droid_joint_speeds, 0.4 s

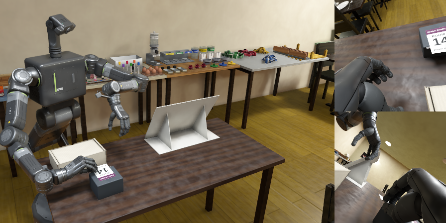R joints 45 33 -34 44 140 -81 -104, 552 -207 83, 19 80 -57, 13 56 82, 0, tips 15 39 123, 21 52 125, 4 52 125, -13 50 122, -28 49 109. L joints 75 28 -75 111 46 -84 87, 474 9 162, -7 -26 -96, -99 -5 9, 61, tips 15 -9 125, 21 -85 126, 4 -85 125, -12 -86 121, -28 -88 109. Torso joints 273. Base. Camera 1541 -916 885, -57 72 -40, 78 63 3

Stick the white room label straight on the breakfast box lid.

[-0.03, 0.11, 0.05, 0.38, -0.01, 0.18, 0.25, 1.00, 0.000, 0.000, 0.000, 0.000, 0.000, 0.000, 0.000, 0.000, 0.000, 0.000, 0.000, 0.000, 0.000, 0.000, 0.000, 0.08, -0.45, -0.23, 0.06, -0.18, -0.26, -0.05, 0.66, 0.000, -0.034, 0.000, 0.000, 0.042, 0.000, 0.000, 0.043, 0.000, 0.001, 0.043, 0.000, 0.001, 0.040, 0.001, 0.000, 0.000, 0.000, 0.000]
